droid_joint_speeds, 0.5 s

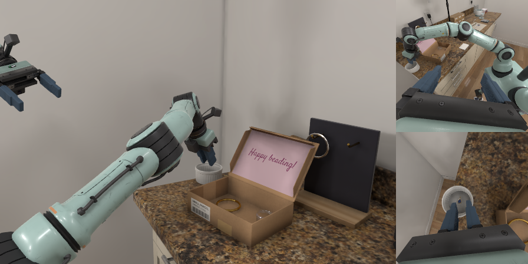R joints 18 49 48 48 107 -66 40, 631 -281 84, 49 -15 -86, -37 -93 -4, 21. L joints -4 6 2 83 41 94 72, 317 68 314, -18 -86 -47, -94 29 -18, 94. Torso joints 307. Camera -373 -581 467, 91 30 -27, 32 -95 0

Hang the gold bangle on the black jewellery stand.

[0.84, -0.53, 0.27, 0.85, 0.33, 0.35, -0.22, 0.77, 0.00, 0.00, 0.00, 0.00, 0.00, 0.00, 0.00, 0.00, 0.000]
